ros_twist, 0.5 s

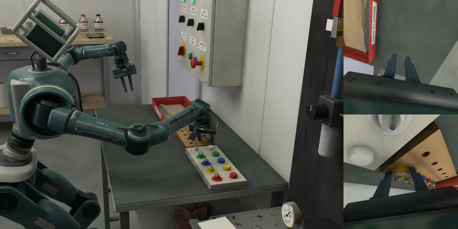R 659 -97 34, 31 48 -82, -84 54 0, 46. L 402 333 143, 21 0 -98, -98 0 -21, 20. Base. Camera 138 -1499 679, 24 91 -34, 97 -25 1

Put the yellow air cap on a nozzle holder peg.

right_twist: {linear: {x: 0.000, y: 0.000, z: -0.001}, angular: {x: 0.00, y: 0.00, z: 0.02}}
right_gripper: {position: 0.040}
left_twist: {linear: {x: 0.000, y: 0.000, z: 0.000}, angular: {x: 0.00, y: 0.00, z: 0.00}}
left_gripper: {position: 0.020}
cmd_vel: {linear: {x: 0.000, y: 0.000}, angular: {z: 0.000}}
